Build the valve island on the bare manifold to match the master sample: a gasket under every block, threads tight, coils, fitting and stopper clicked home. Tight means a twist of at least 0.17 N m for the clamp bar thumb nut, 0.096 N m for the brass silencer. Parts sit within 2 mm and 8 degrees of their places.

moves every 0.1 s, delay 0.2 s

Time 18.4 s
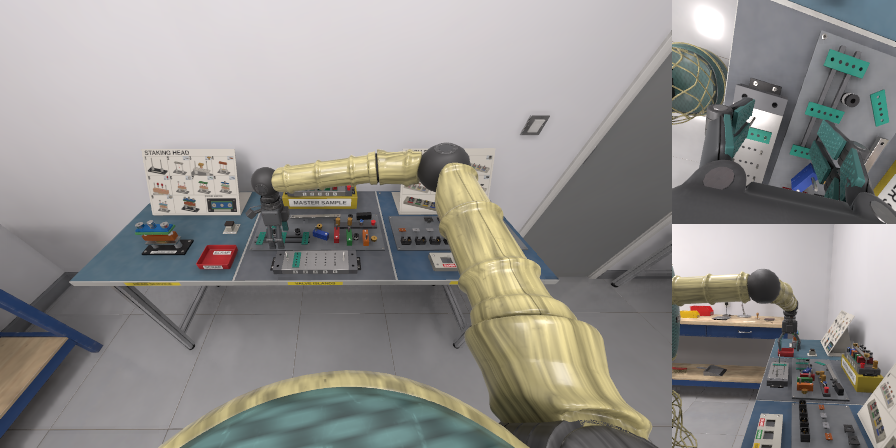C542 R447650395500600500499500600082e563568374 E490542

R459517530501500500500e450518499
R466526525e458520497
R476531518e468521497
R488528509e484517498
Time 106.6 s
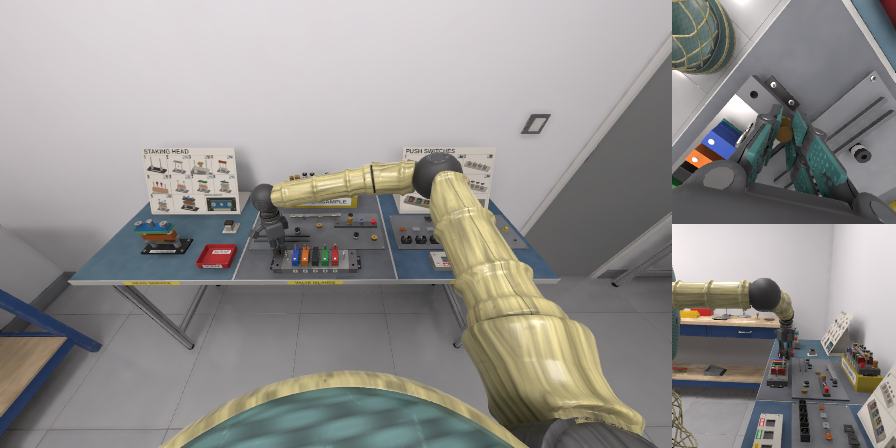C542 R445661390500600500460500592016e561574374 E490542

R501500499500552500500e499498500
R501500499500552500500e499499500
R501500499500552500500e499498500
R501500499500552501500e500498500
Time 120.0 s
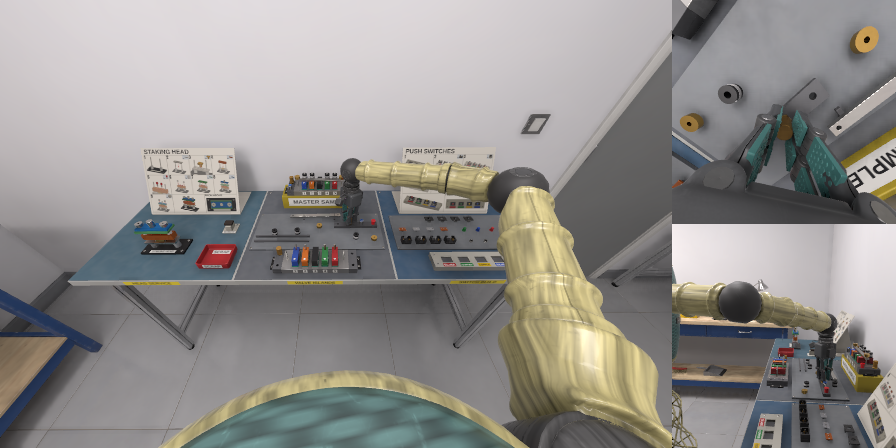C542 R513662435500600500449500586016e606578363 E490542

R500489499
R500480497500498500500
R500479488500485500500e508490496
R500485478500471500500e514495493
R500493470499461500500e516498492
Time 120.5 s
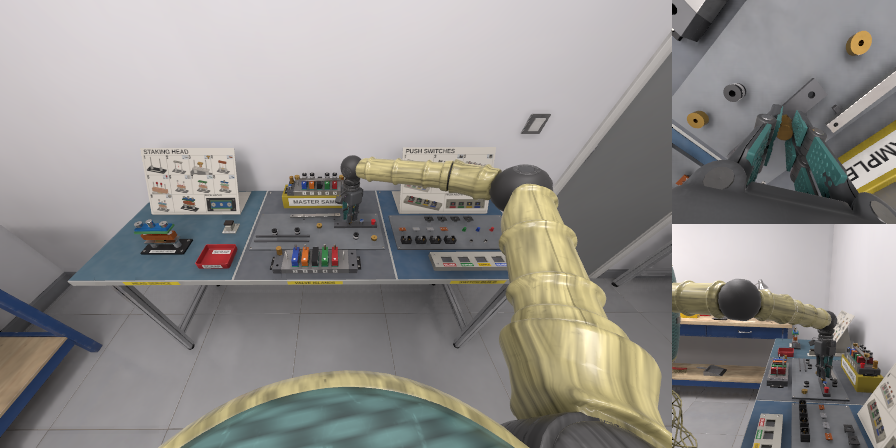C542 R513659434500600500448500586016e607576362 E490542

R500498467499457499500e515498492
R501500467499456499500e515500492
R500500466499456499500e515502492
R500499467499456500500e514499492
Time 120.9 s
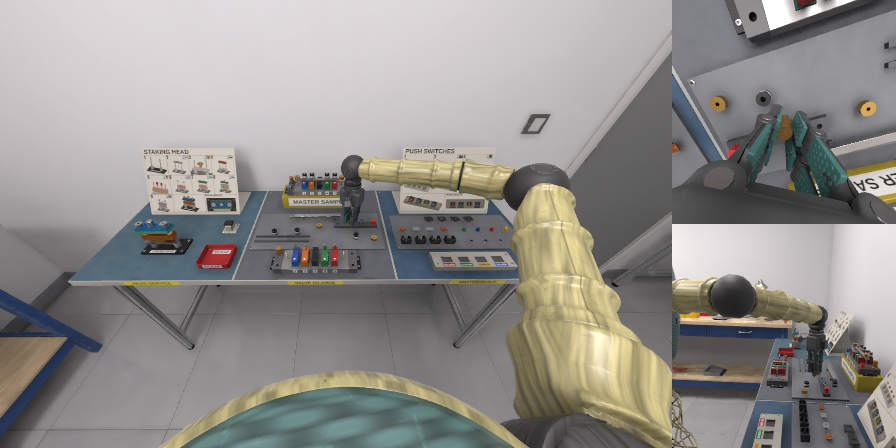C542 R514654423500600500412500547016e613573359 E490542

R500501466499456500500e513498492
R501501466499455500500e513501492
R501499467499456500500e513499492
R500500468499458500500e511499493
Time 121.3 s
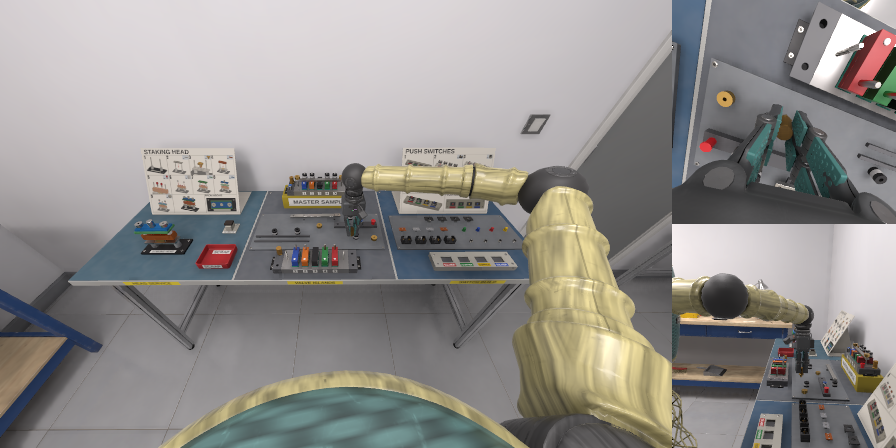C542 R514654408500600500402500482016e620573356 E490542

R500501471500461499500e509500494
R500504478500471499500e506501496
R500506486499482500500e503502498
R500505493499491500500e502502499
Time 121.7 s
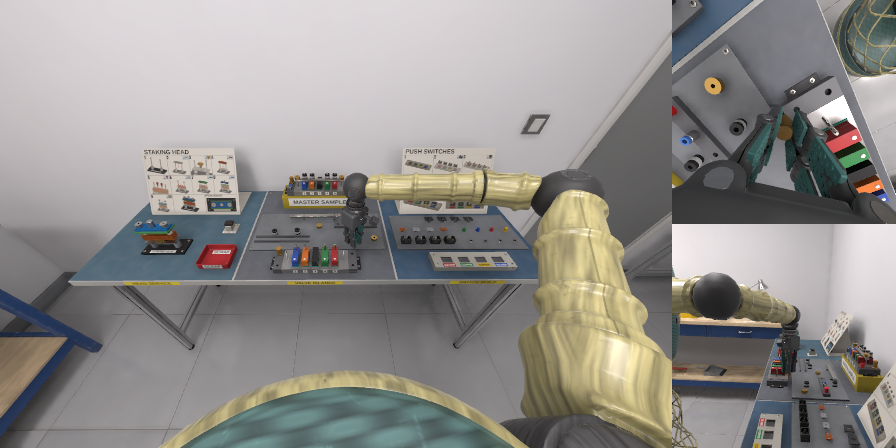C542 R514654394500600500431501427016e625574352 E490542

R500502498500497500500
hold
R499499500
hold
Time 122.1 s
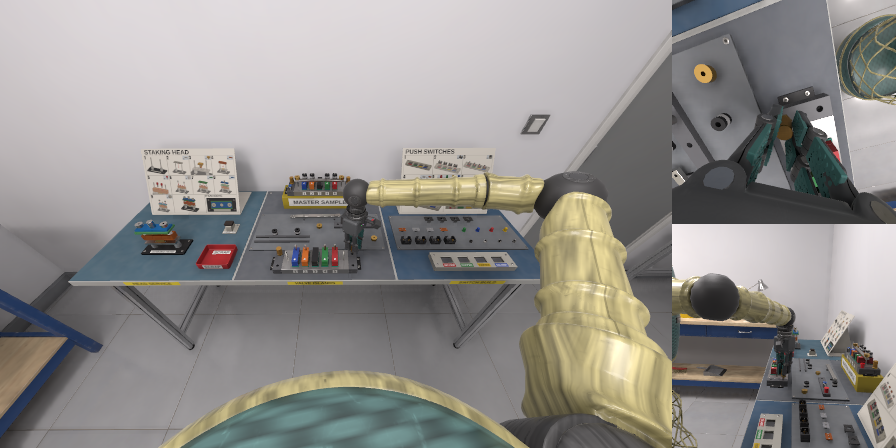C542 R515657390500600500445500417016e626575352 E490542

R498501499
R498504498
R498505498
R499505499
R500505500
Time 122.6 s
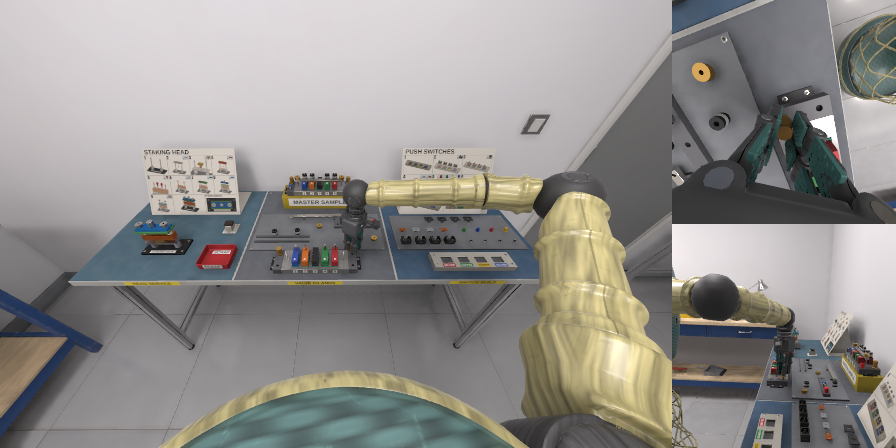C542 R514657390500600500445500416016e625575352 E490542

R500505500
hold
R500501499
hold
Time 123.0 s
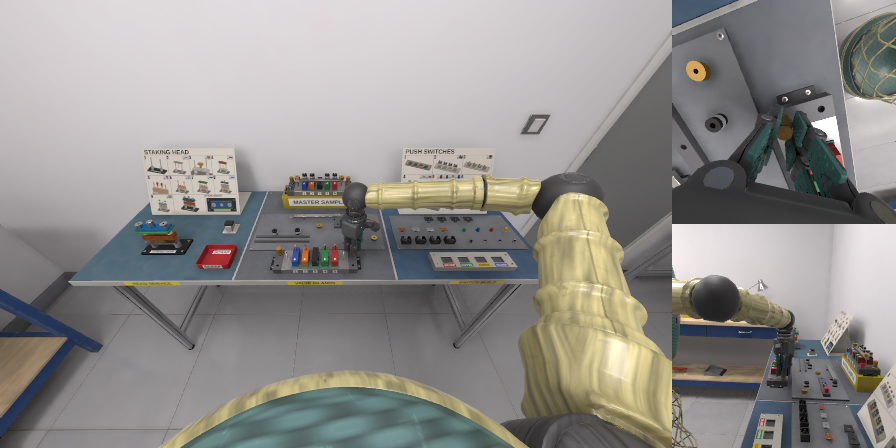C542 R514660390500600500445500417016e625576352 E490542

hold
R500501499500521500500e500502500
R500501499500542500500e500504500
R500501499500550500500
R500501499500551501500e502503499
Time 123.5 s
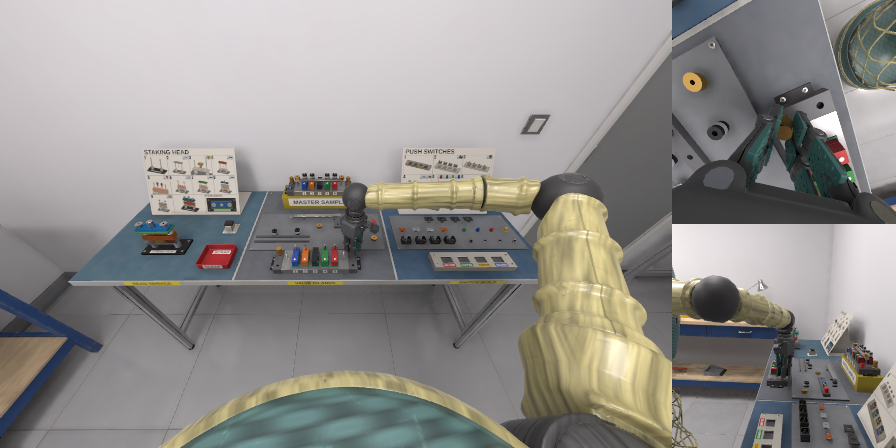C542 R514660390500600500429500430016e625576352 E490542

R500501499500551501500
R500501499500551501500e499504500
R500501499500551500500
R500501499500551501500e502504499
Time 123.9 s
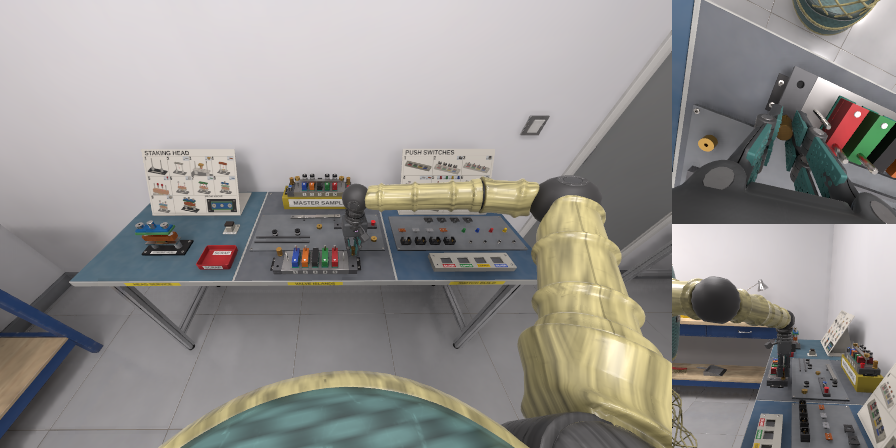C542 R514660390500600500400500497016e625577352 E490542

R500501499500551501500
R500501499500552501500e499505500
R500501499500551500500
R500501499500551501500
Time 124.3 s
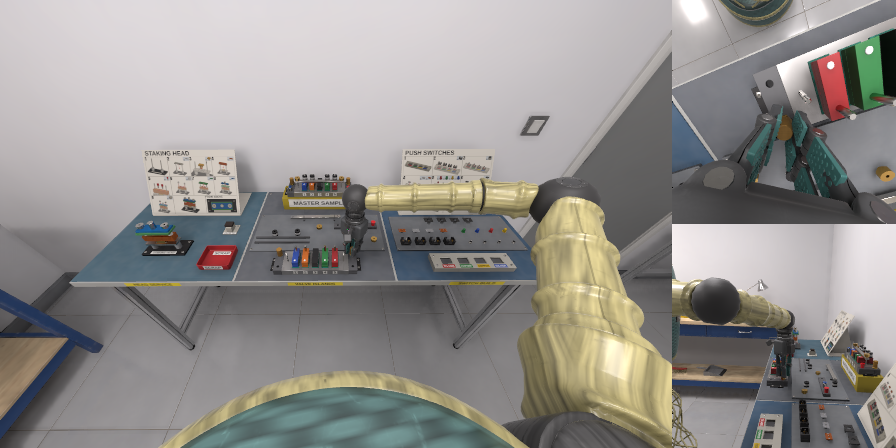C542 R514661390500600500426500567016e625578352 E490542

R499501499500551501500e500504500
R499501499500551500500
R500501499500551501500e502505499
R500501499500552501500
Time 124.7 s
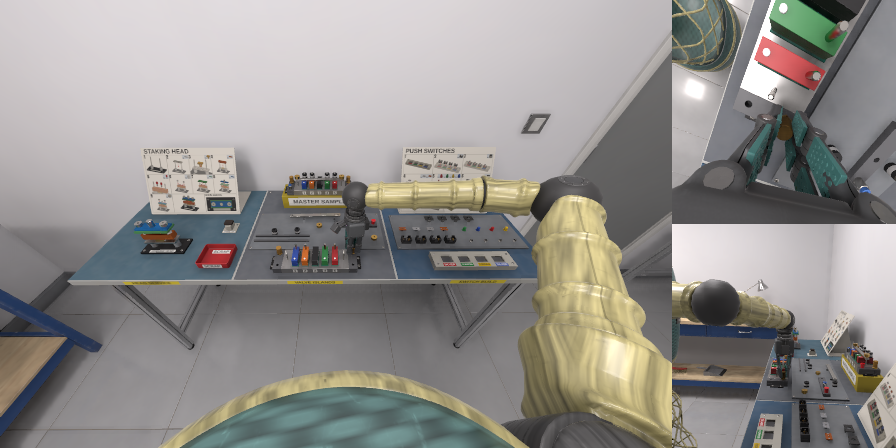C542 R514659390500600500483500598016e625577352 E490542

R500501499500552500500e501505500
R500501499500551500500
R500501499500550501500e502503499
R500501499500551500500e501503500
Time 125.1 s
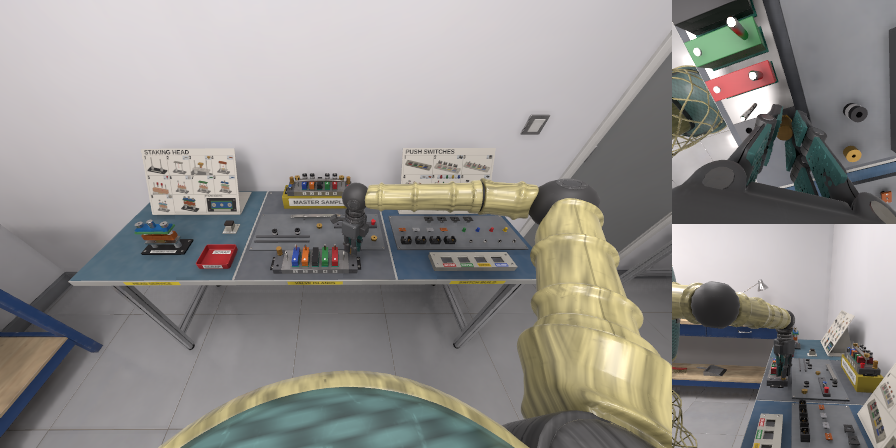C542 R514660390500600500563500577016e625579352 E490542

R500501499500551500500e499503500
R500501499500550501500e501503499
R500501499500551501500e501504499
R500501499500551500500e500504500
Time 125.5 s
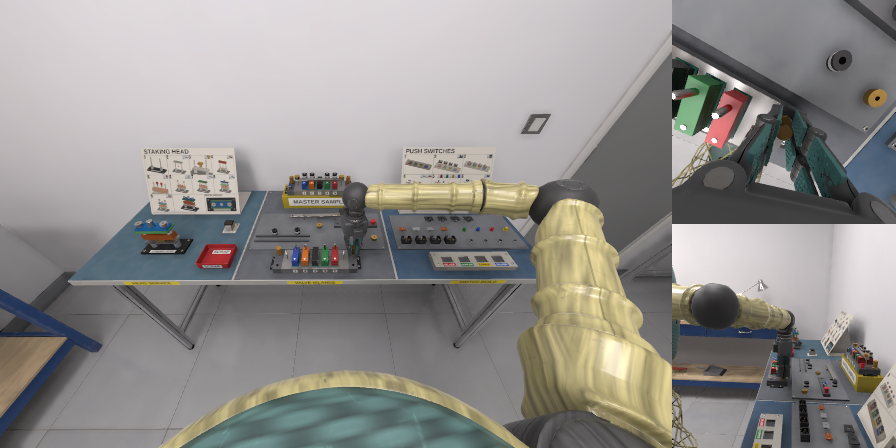C542 R514659390500600500599500513016e626580352 E490542

R500501499500551500500
R500501499500551501500e501503499
R500501499500550501500e501505499
R500501499500550501500e501505499
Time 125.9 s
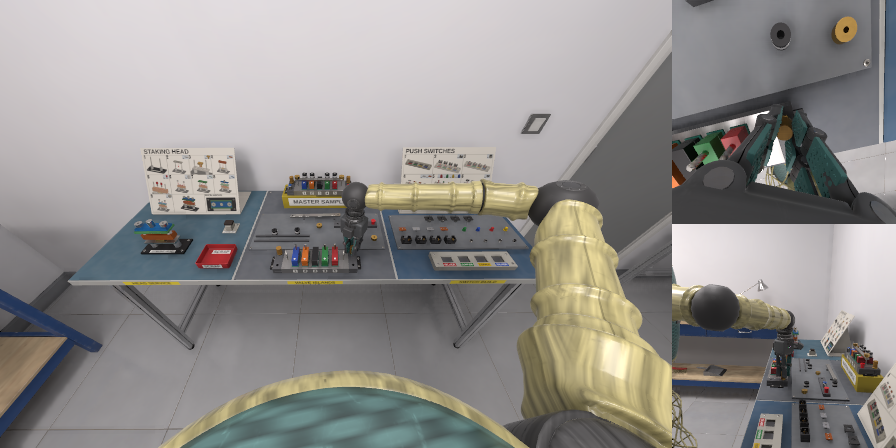C542 R514659390500600500581499441016e626580352 E490542

R500501499500551500500e502504499
R500501499500547500510
R500501499500528500509
hold
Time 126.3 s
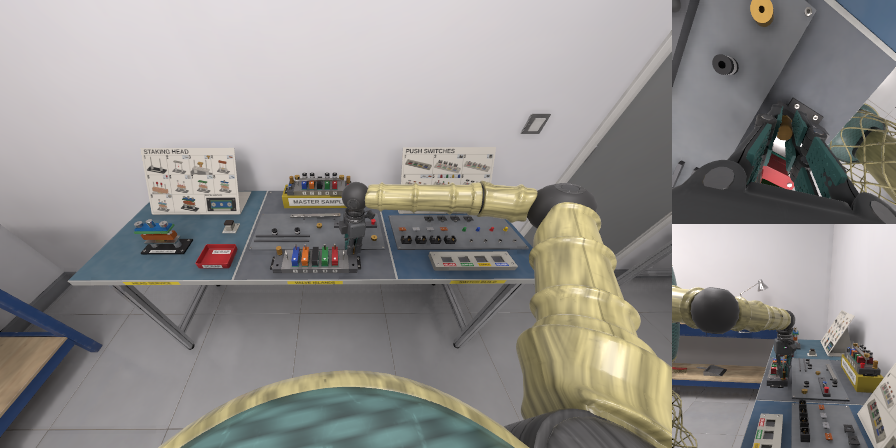C542 R514659390500600500519500402016e626582352 E490542

hold
R499499500500495500500e502503499
R500499500500477500500e502501499
R500500500500458500500e500498500
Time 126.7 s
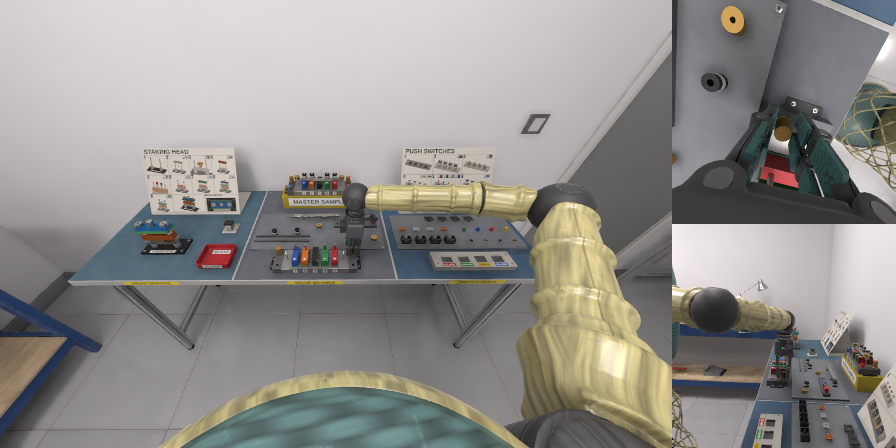C542 R514660390500600499504499400025e626582352 E490542

R499500500500450500500e500499500
R499500500500449500500
R500500500500449499500e501496500
R500499500500449499500e501498500
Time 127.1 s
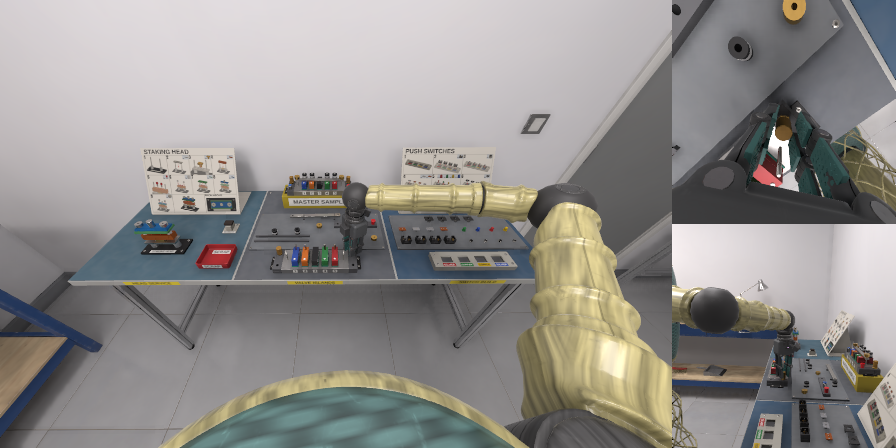C542 R514660390500600499560500420025e626582352 E490542

R499500499500449500500
R499500500500449500500e499497501
R500499500500449499500e500499501
R500499499500449499500
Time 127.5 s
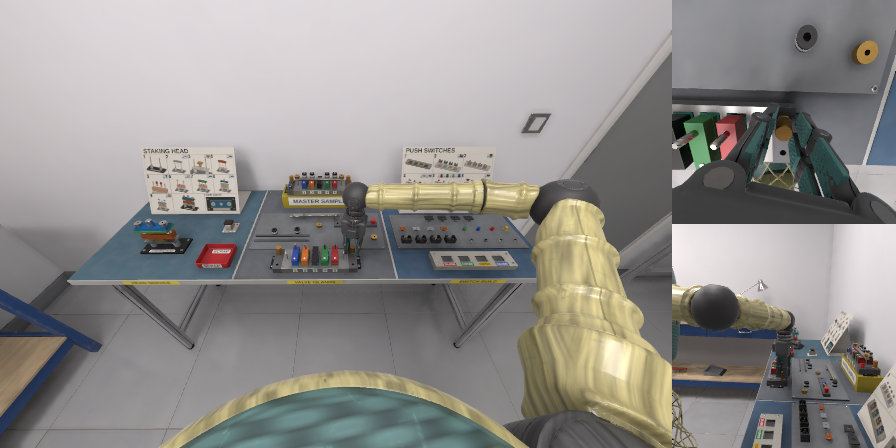C542 R514659390500600500599500484025e626580352 E490542

R500500499500449500500e500498500
R499500500500449500500e500501500
R499500500500449499500
R499499500500449499500e499499501
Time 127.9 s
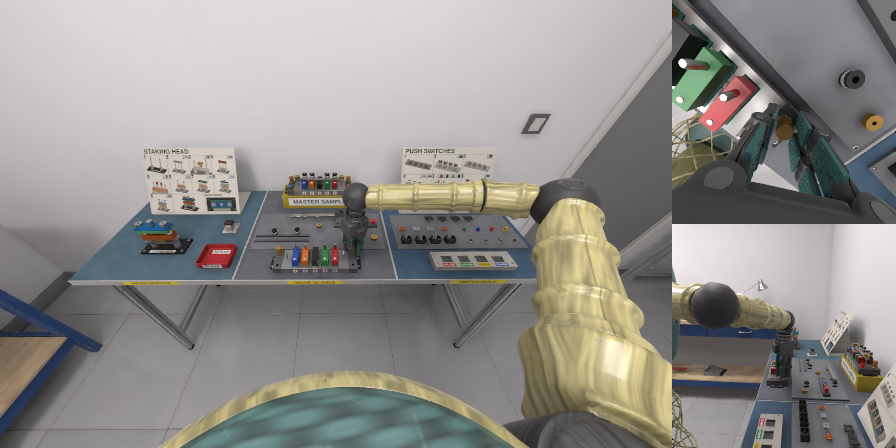C542 R514660390500600500582500557025e626579352 E490542

R500499500500449500500
R500500499500450500500e502499499
R500499500500449500500
R500501500500449499500e498499501
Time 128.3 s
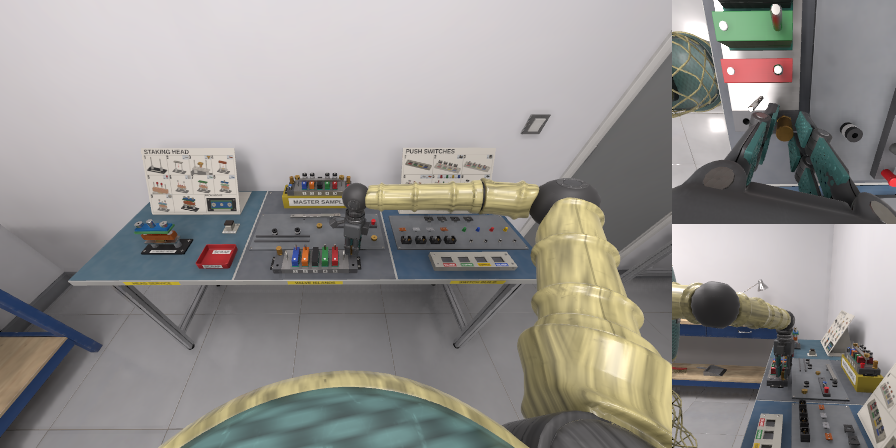C542 R514660390500600500520500598025e626579352 E490542

R499500500500449499500
R499500499500449499500e501498500
R500499500500449500500e499499500
R500500500500449500500e500500500
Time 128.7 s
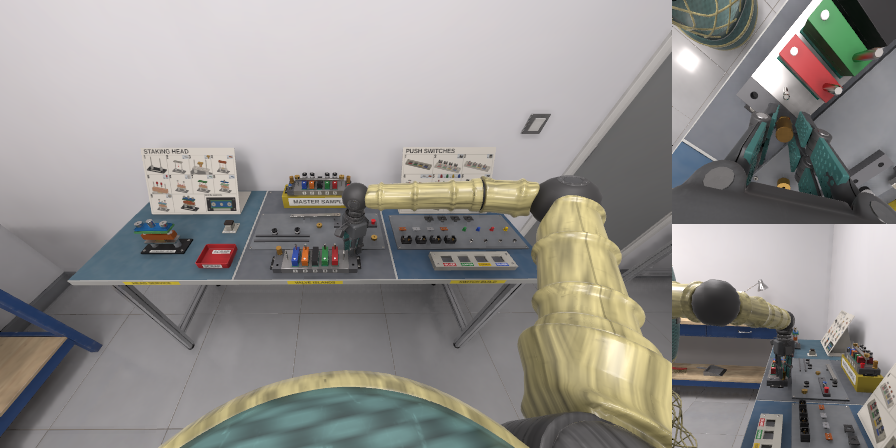C542 R514660390500600500446500584025e625577352 E490542

R500500500500449499500e500501500
R500498500500449499500
R500501498499449499500e500500500
R499498500500449500500
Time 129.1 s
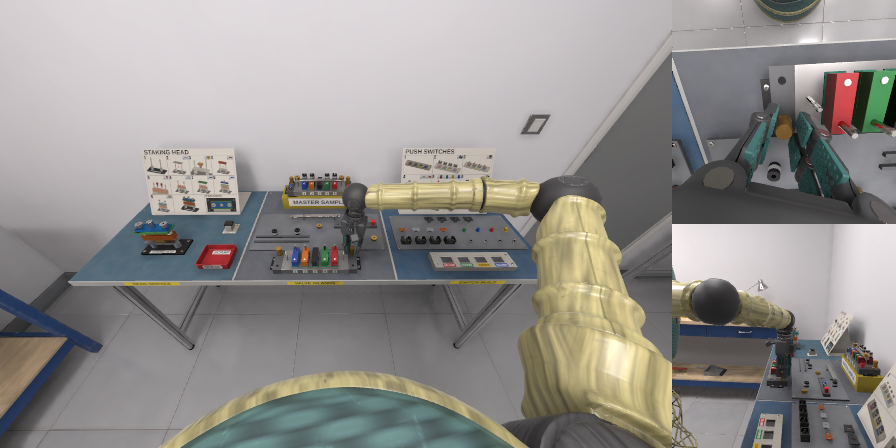C542 R514660390500600500403500523025e625577352 E490542

R500501500500449500500e500498500
R500499500500449500500e500498500
R499500500500449500500e500499500
R499501500500455499500e501500500
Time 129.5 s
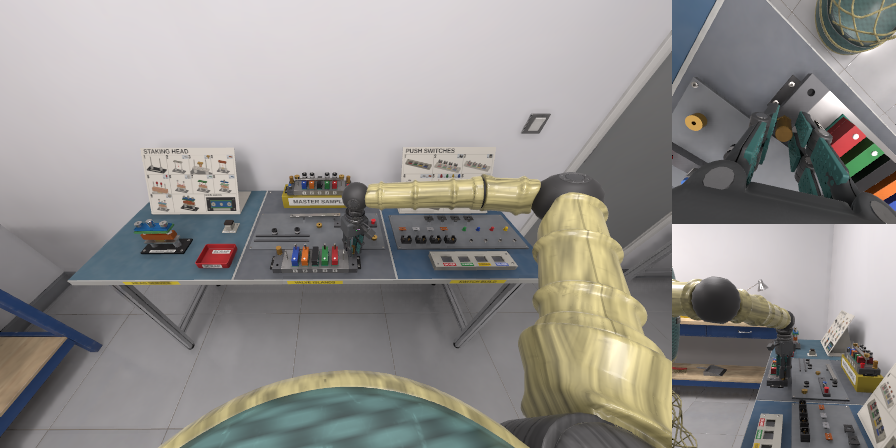C542 R514660390500600500414500450025e625576352 E490542

R500500500500475499500
R500499500500492500500
hold
hold
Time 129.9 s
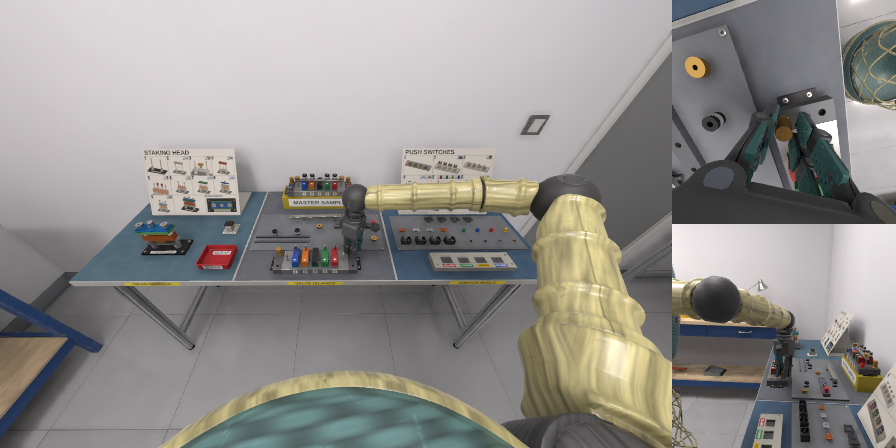C542 R514661390501600500450500414025e625577352 E490542

R499500499500508500485
R499500499500518500500
R500500500500533500500e500502500
R500500499500545500500e502505499
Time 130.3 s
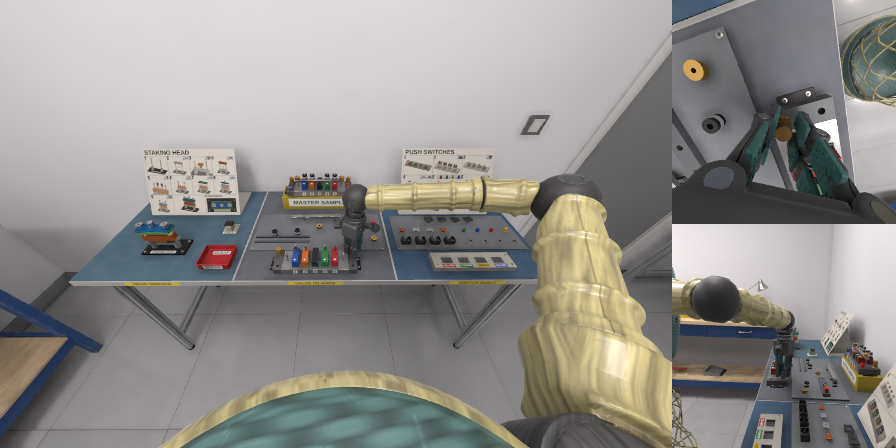C542 R514661390500600500443500418017e625576352 E490542

R500500499500551501500
R500500499500552501493e502501499
R500500499500552500500e500503500
R500500499500552500500e500502500
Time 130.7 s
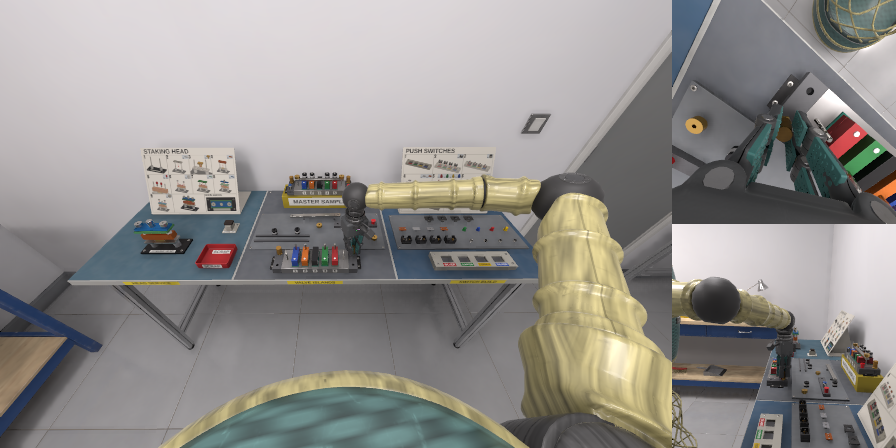C542 R514660390500600500404500470016e625576352 E490542

R500500499500552500500e500502500
R500500499500552500500e500504500
R500500499500553501500
R500500499500552501500
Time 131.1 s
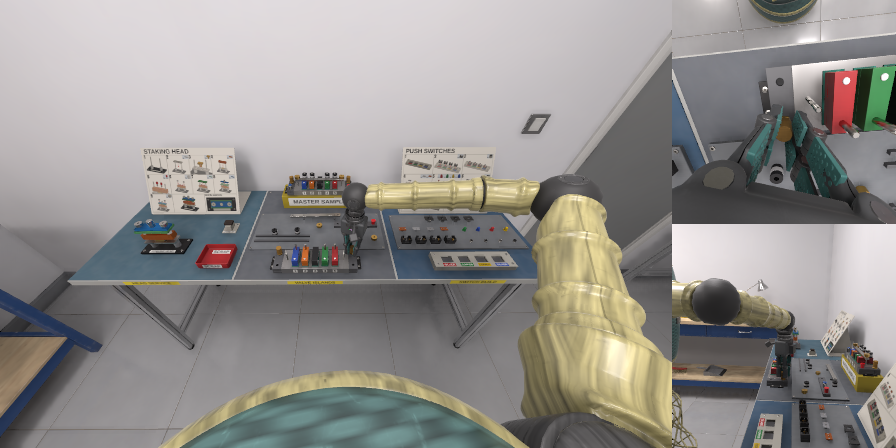C542 R514660390500600500411501546016e625577352 E490542

R500500499500552500500
R500500499500553500500
R500500499500552500500e502511499
R500500499500552500500
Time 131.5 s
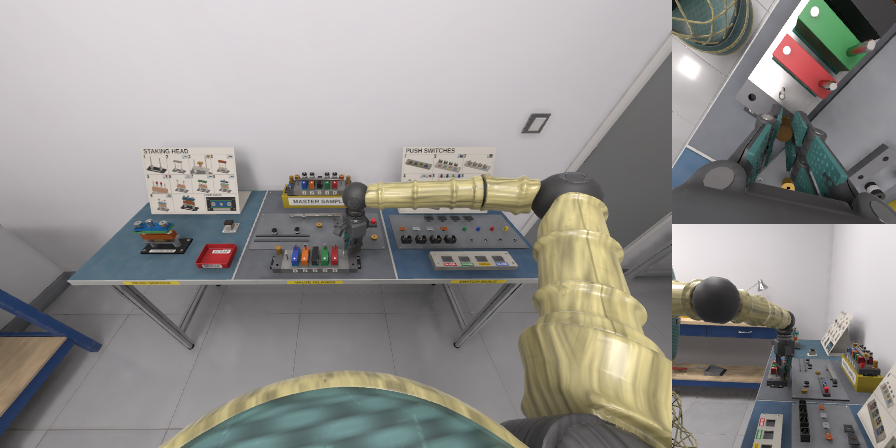C542 R514659390500600500470500595016e625575352 E490542

R500500499500552500500e502508500
R500500499500553500500
R500500499500552500500e501503500
R500500499500552500500e501504499
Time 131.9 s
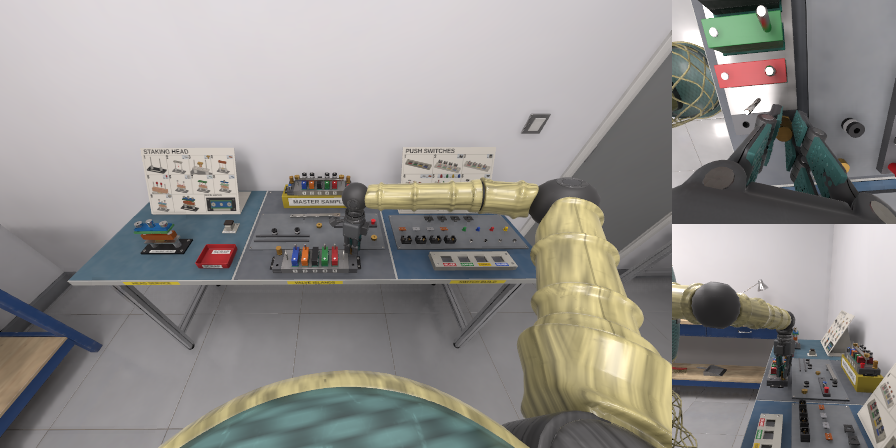C542 R514660390500600500545500589016e625579352 E490542

R500500499500552500500e502503499
R500500499501552500500e502502499
R500500499501552500500e502502499
R500500499500552501500e501503499
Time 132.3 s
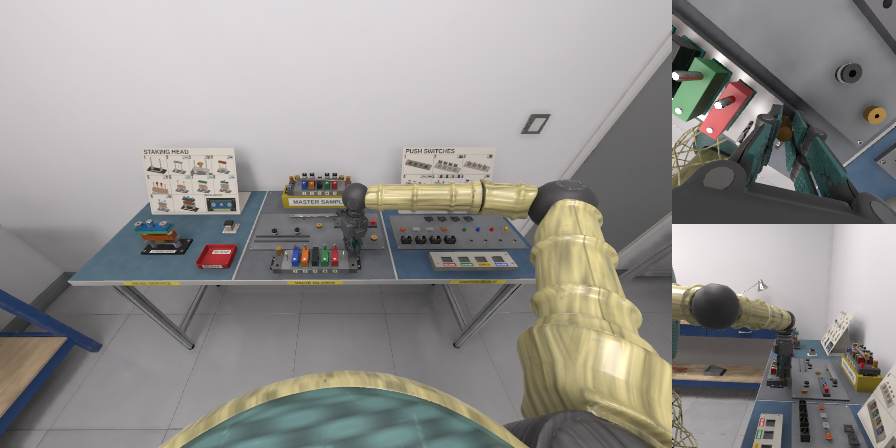C542 R514660390500600500595500531016e625580352 E490542

R500500499500552501500e501505499
R500500499500552501500
R500500499500552501500e501503499
R500500499500552500500
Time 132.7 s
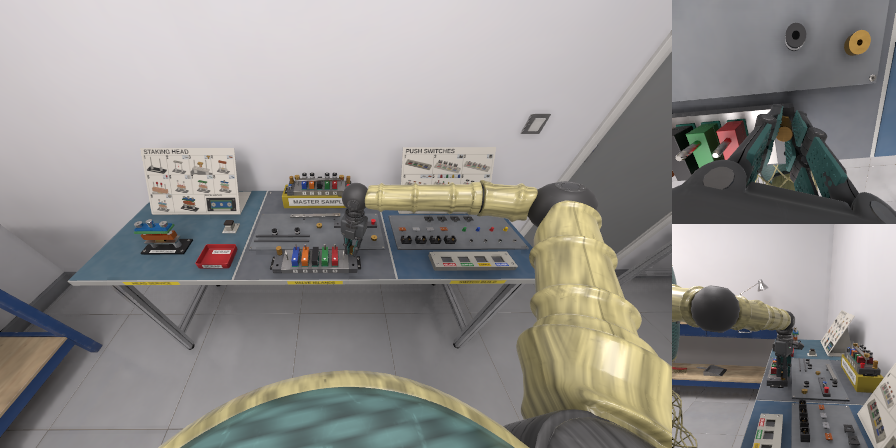C542 R514660390500600500589500455016e626581352 E490542

R500500499500552501500e501503499
R500500499500552501500e503506498
R500500499500542500510
R500500499500522500509
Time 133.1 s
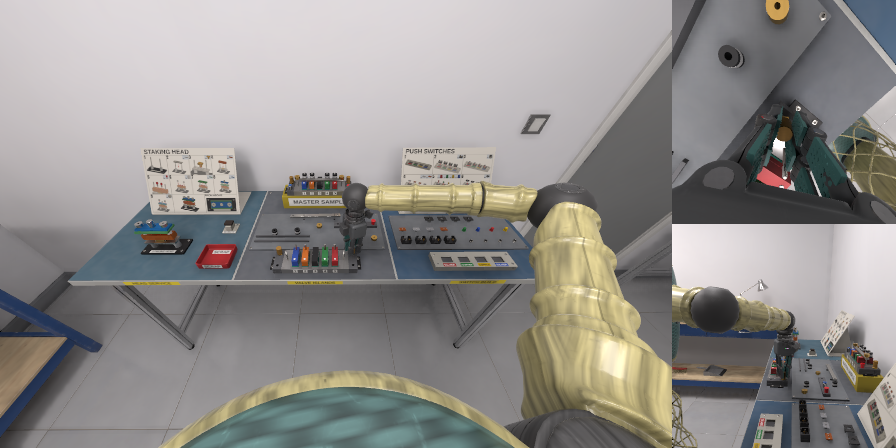C542 R514660390500600500540499408016e626582352 E490542

hold
hold
R499499500501490500500e499503500
R499499500500470500500
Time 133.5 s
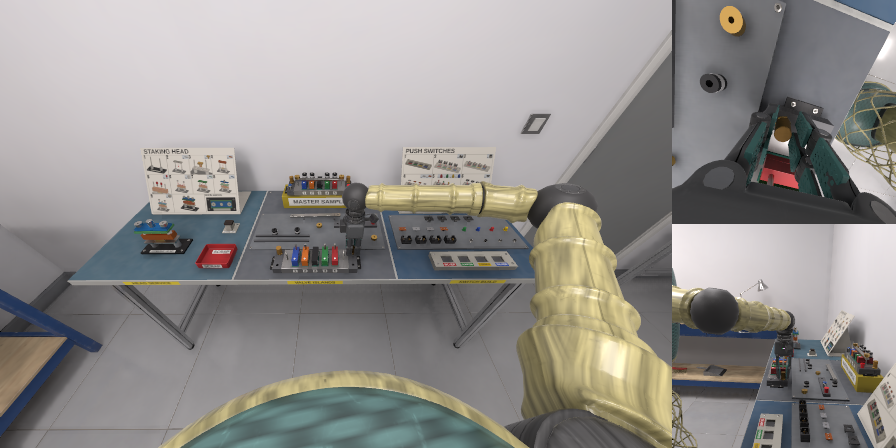C542 R514660390500600499503499400025e626582352 E490542

R499500500500455500500e500498500
R499500500500450500500
R500500499500448499500e501497500
R500499500500448499500e501498500
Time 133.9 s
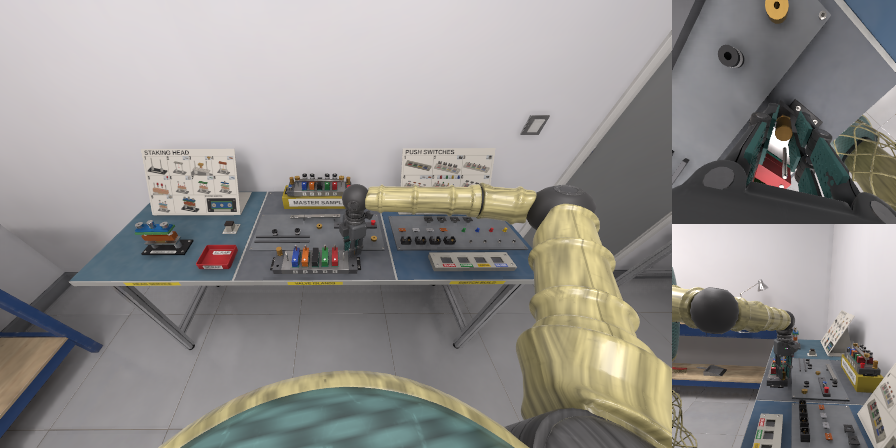C542 R514661390500600500548500412025e626583352 E490542

R500499500500449499500
R499499500500449500500
R499500499500450500500e499500501
R499500499500450499500e500503501
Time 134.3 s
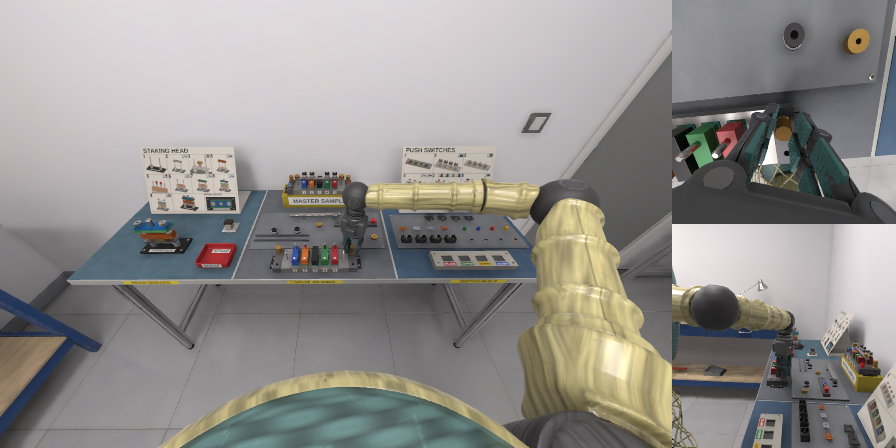C542 R514659390500600500596500472025e626579352 E490542

R500500500500449499500e500499500
R500500500500449499500e500498500
R500500500500449500500
R500499500500449500500e500499500
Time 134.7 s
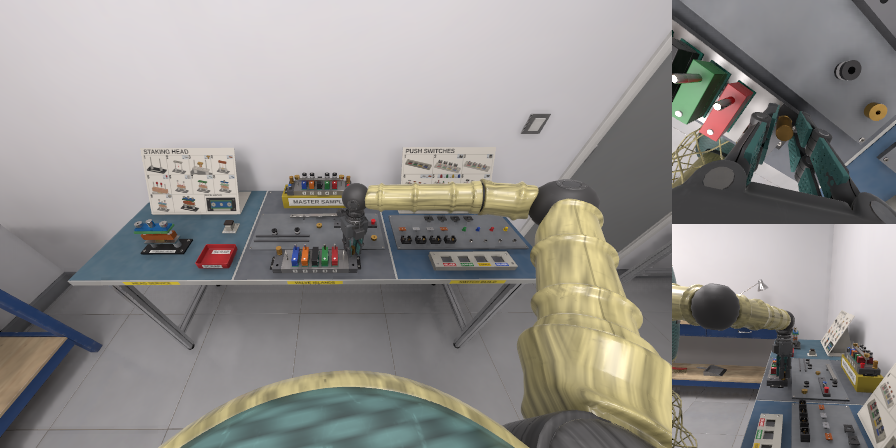C542 R514660390500600500589500546025e625580352 E490542

R500498500500449499500
R499500499500450499500e499500501
R499500500500449500500
R500501500500449500500e500500500
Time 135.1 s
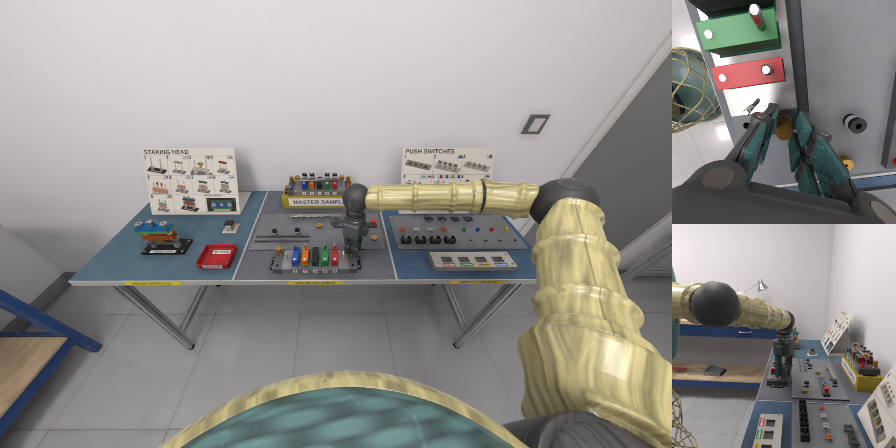C542 R514660390500600500532500595025e625579352 E490542

R500499500500449499500
R500500499500449499500e498497501
R499499500500449499500e500501500
R500500500500449500500
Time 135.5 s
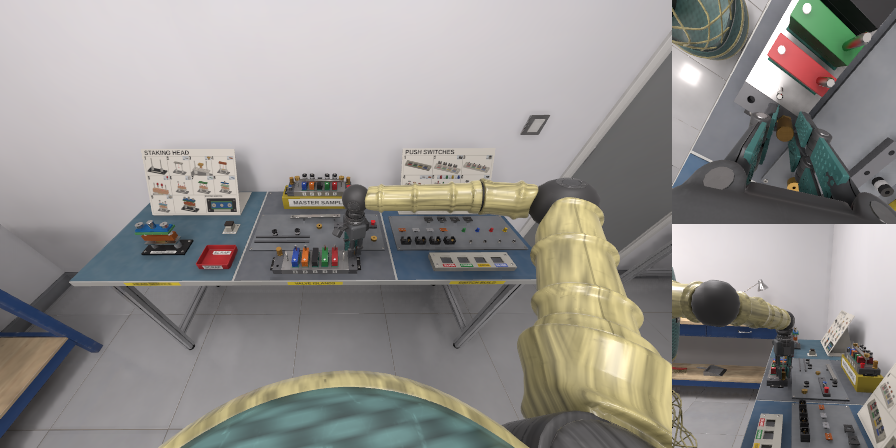C542 R514661390500600500458500591025e625579352 E490542

R500499500500449500500e500498500
R500498500500449499500
R499501499500449499500e498499501
R499501499500449500500
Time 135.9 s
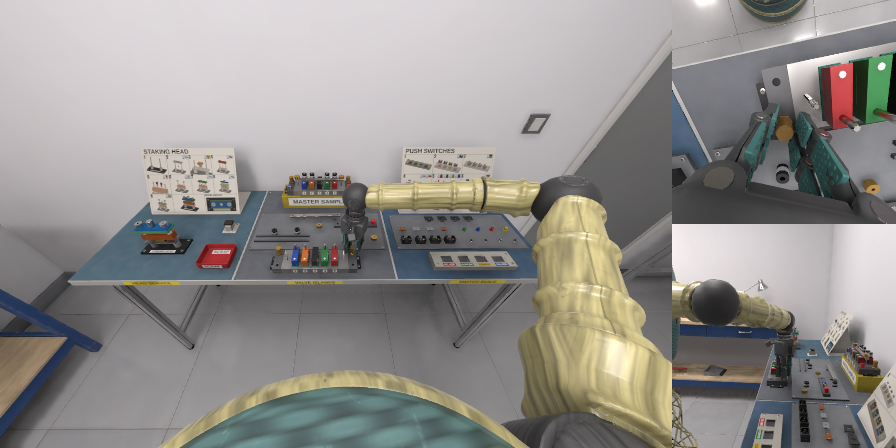C542 R514660390500600500411500545025e625577352 E490542

R500499500499449500500e502500499
R500498500500449499500
R499501499500449499500e499498501
R499500500500449500500e499501500
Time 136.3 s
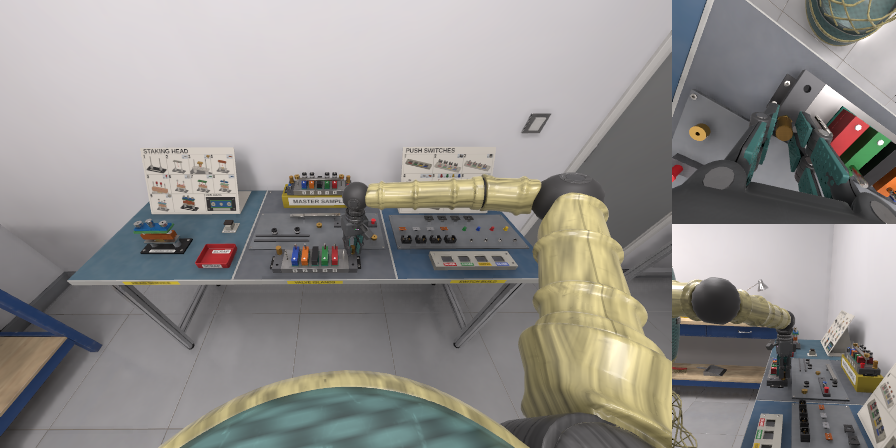C542 R514660390500600500408500462025e625576352 E490542

R500500500500460500500
R501500500500481500500
hold
hold
